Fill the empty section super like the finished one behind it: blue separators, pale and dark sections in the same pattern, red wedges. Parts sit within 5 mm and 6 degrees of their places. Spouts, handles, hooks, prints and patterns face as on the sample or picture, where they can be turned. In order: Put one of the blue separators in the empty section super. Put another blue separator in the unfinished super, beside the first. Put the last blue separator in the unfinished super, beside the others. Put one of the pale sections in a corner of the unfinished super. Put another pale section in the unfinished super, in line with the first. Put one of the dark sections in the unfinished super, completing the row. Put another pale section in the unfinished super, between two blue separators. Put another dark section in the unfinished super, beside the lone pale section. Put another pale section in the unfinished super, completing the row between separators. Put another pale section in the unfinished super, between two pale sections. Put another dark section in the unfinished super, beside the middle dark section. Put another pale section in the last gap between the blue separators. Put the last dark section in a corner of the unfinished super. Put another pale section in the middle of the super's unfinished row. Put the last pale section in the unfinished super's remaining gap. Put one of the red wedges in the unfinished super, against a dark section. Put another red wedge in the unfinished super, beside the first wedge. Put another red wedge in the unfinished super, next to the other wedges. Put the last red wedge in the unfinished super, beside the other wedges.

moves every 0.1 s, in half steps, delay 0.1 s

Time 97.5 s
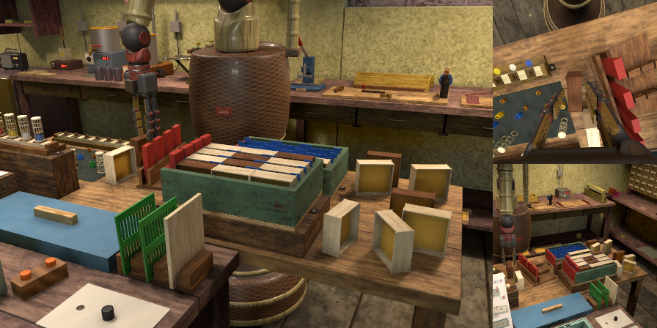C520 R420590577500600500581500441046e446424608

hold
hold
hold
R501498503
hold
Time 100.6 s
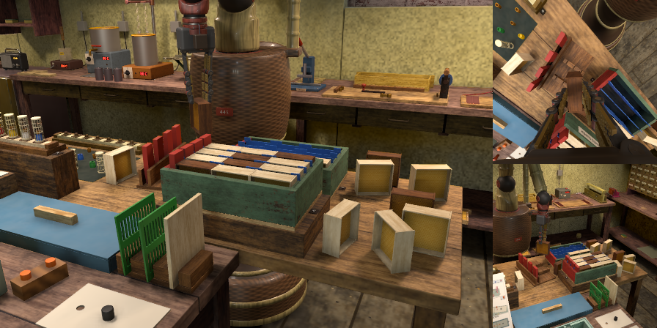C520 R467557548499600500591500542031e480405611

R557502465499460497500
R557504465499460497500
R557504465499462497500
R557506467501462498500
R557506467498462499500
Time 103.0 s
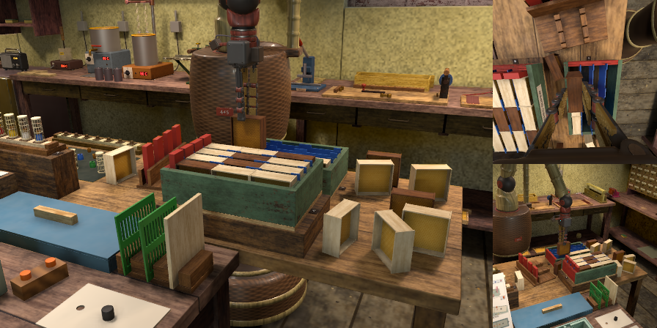C520 R497564530500600500542500591031e494413596

R492510505
R498514506
R502518507
R502522507
R501538503
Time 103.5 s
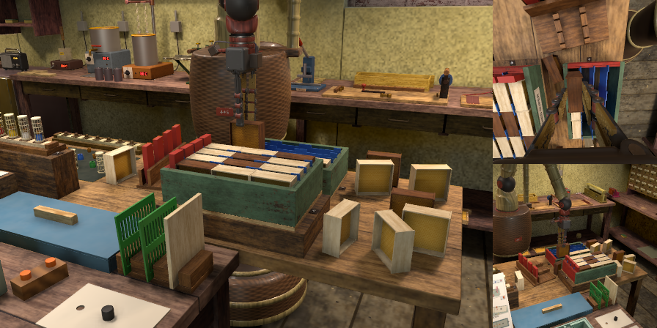C520 R496568530500600500542500591031e494415595

R500554500
R503566499
R505564498
R504550501
R501530503498500499512
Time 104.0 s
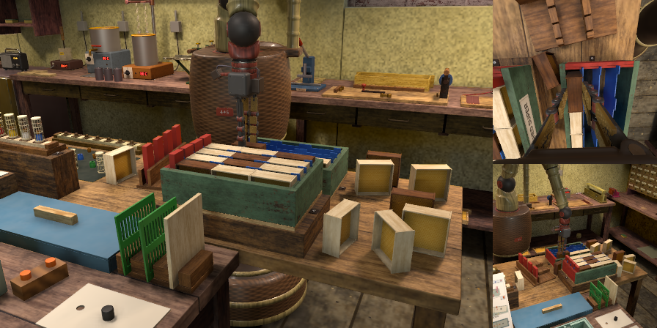C520 R497584530500600500542500591031e495425586

R499512504
R499502504
hold
hold
R499498502
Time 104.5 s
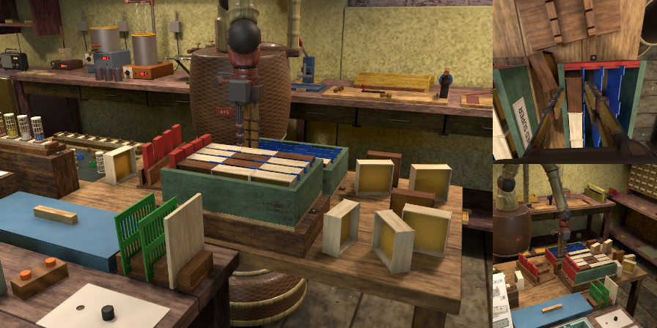C520 R497587530500600500542500591044e495428584

hold
hold
hold
R499472502500500500503
R504448499
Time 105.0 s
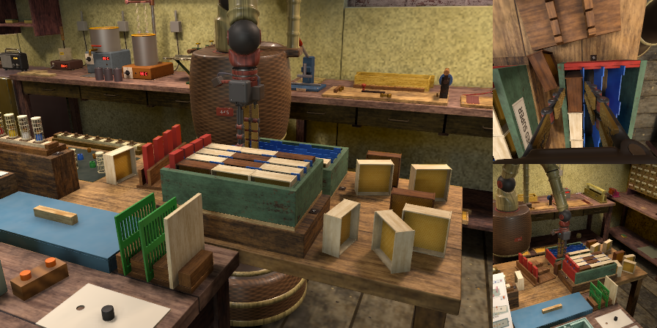C520 R498587530500600500542500591043e495428584

R535440491498496499500
R569454487500494500500
R594472477500492500500
R601488473500490500500
R604498472500488500500
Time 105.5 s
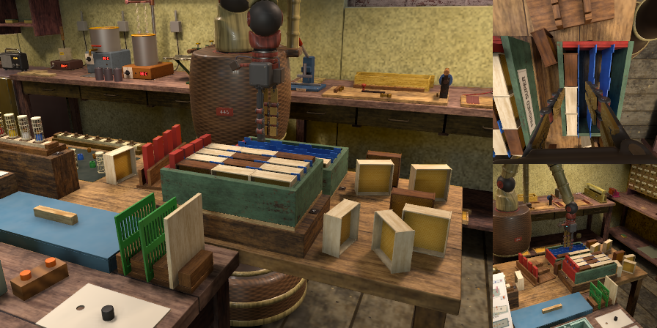C520 R513577526500600500538501593046e502422588

R603498474500490500500
R603500476501490498500
R603498476499490497500
R605500474499490497500
R605500474498490499500
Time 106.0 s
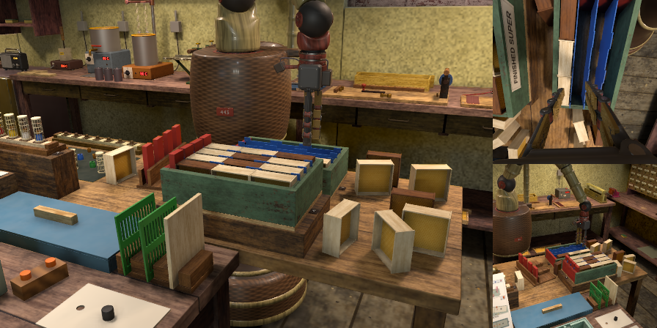C520 R540577518499600500529500596046e517428585

R605500474498488499500
R603500474499488497500
R603500474499490497500
R603500474499490497500
R603500474499490497500
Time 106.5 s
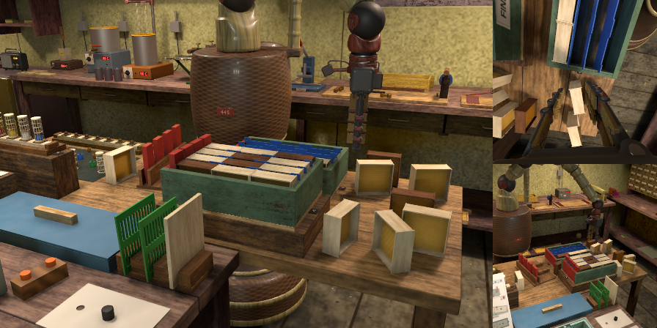C520 R569578511499600500519501598046e531437582

R603500474499490497500
R605502474498490499500
R603504476498490499500
R594506477498490499500
R580510480499492497500
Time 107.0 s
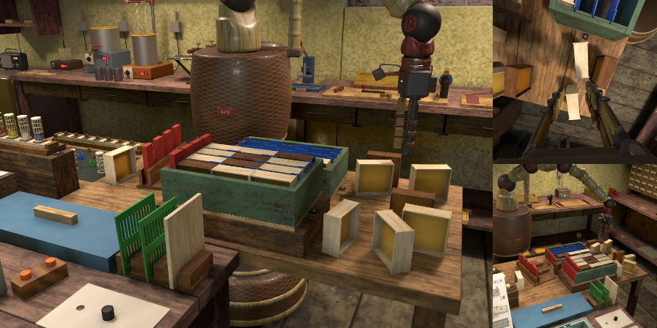C520 R596580503499600500510501599046e546452578

R556510486499494497500
R532510495
R513504498
R504502501
hold
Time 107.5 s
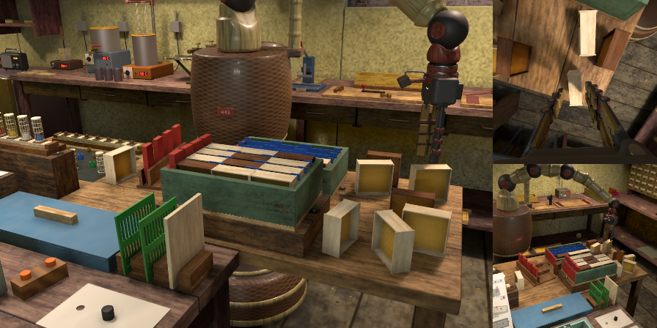C520 R608583500499600499507501600046e553463577

R499500504
R499498504
hold
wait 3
R497494503
hold
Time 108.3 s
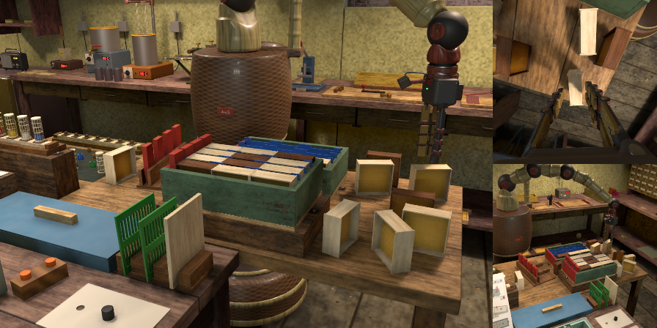C520 R608583500500600499507501600046e553464577

hold
hold
R499508504500496500500
R501522504
R500530506
R499524504500498500500
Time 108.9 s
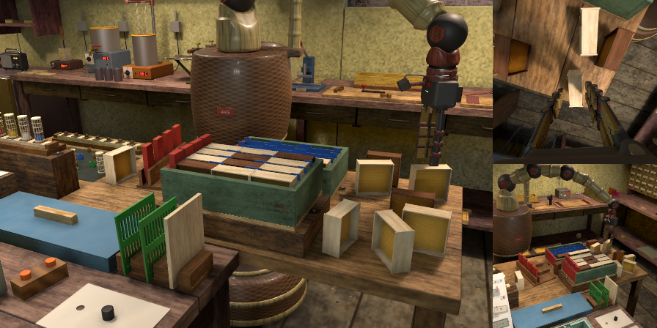C520 R608586500500600499505501600046e553465576

R499512504
hold
R499494502
R497494501500500500482
hold
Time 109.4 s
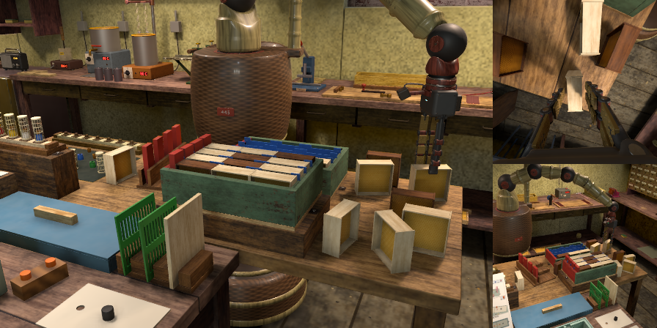C520 R608590500500600499504501600046e554468576

R499498504
hold
hold
hold
hold
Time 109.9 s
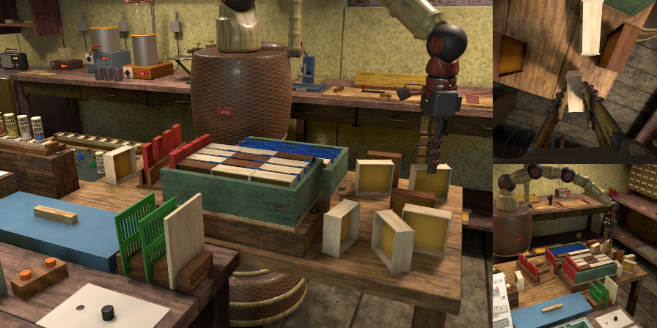C520 R608590500499600500504500600032e554468576

hold
R497494501498500499497
R497494501500500500497
R499496504500500500500
R499498504
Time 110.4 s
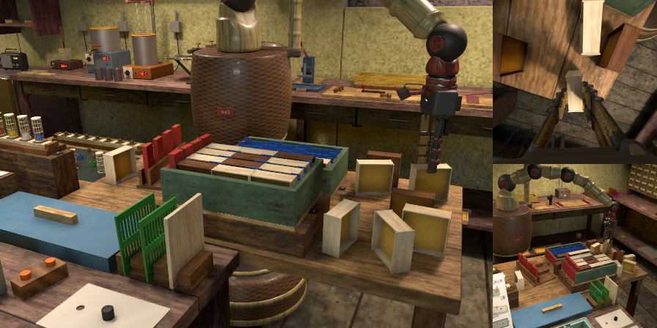C520 R608590500499600500504500600031e554468576

hold
hold
hold
R499470504
R499444504
R499412502
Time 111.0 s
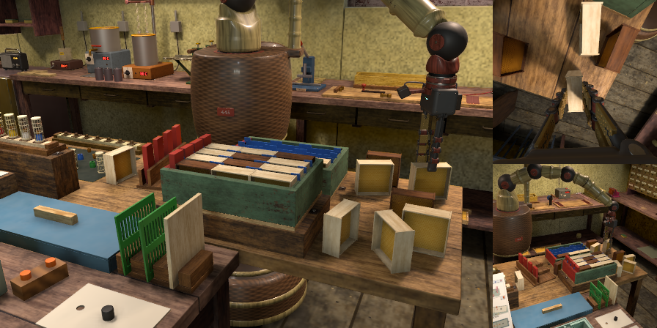C520 R608587500500600499504501600031e554467576

R494402504
R489392507500502500500
R475400516499504502500
R449422530497510503500
R422448544495514502500
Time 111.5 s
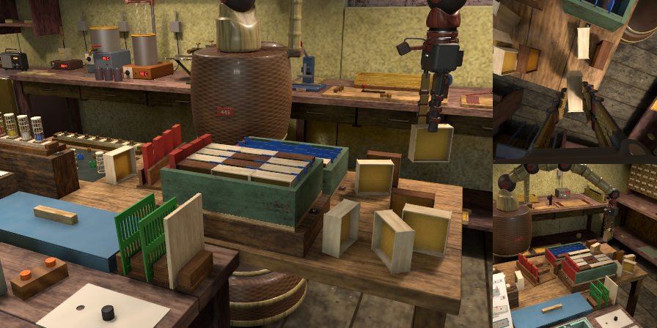C520 R605563502499600498506502600031e550449581

R406472553495516502500
R404484554493518502500
R404496554492518504500
R406498553494516504500
R406500553494516504500
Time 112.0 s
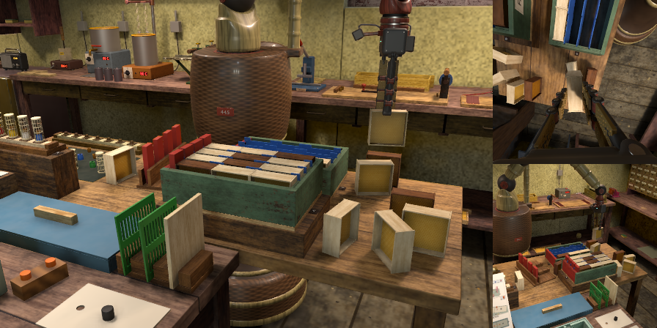C520 R581558515497600492521509597031e538428592

R404500552492518504500
R404500554493518502500
R406502555493516502500
R414506550495514502500
R427510542495514502500
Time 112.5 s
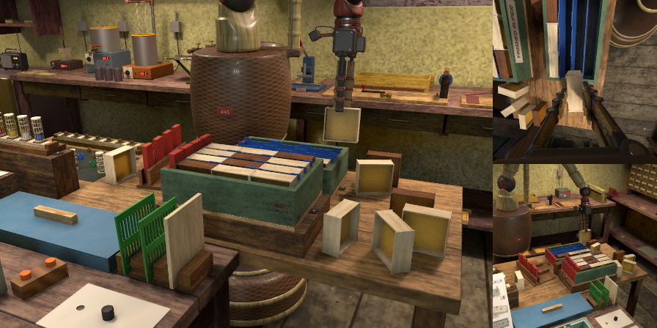C520 R556560529495599485535515592031e526416602

R451510529497510503500
R470510519499506502500
R486506510
R492504505
R497500503499500502500
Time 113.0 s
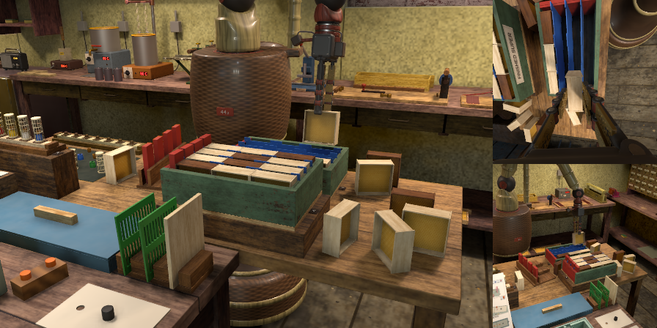C520 R547563534493598484541517589031e521413605

hold
hold
hold
R498504499
R499514497500502500500
R499522502
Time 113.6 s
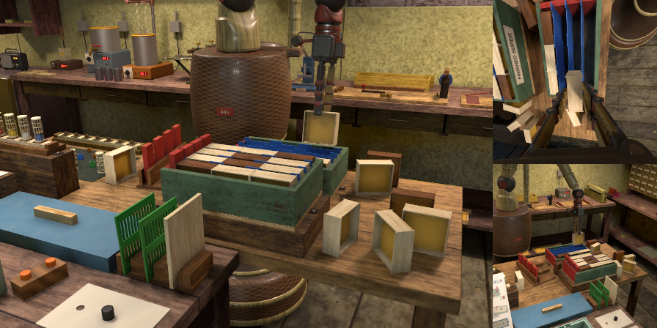C520 R547564534492598484541518589031e521414604

R501520504501502498500
R496516499508500495500
R491510488516500491500
R491514484521500490500
R493520485519500490500
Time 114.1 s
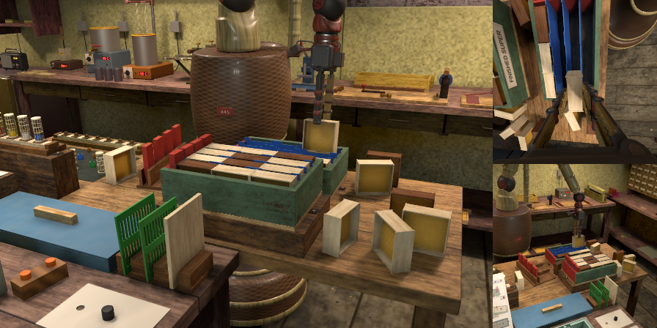C520 R546569533495599490542511590031e521418598

R496536492513500494500
R501548498
R503556503
R506552502498500499500
R502540501
